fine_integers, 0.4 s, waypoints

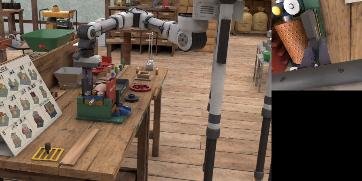R 687 113 947, 0 0 -100, 100 0 0, 10. Base. Camera 191 1586 1399, 17 -94 -30, -98 -19 2
68675,11279,94732,22162,22241,2,991,0,0,0

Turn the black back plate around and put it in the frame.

68695,11237,93724,22270,22145,161,2488,9,-13,-5
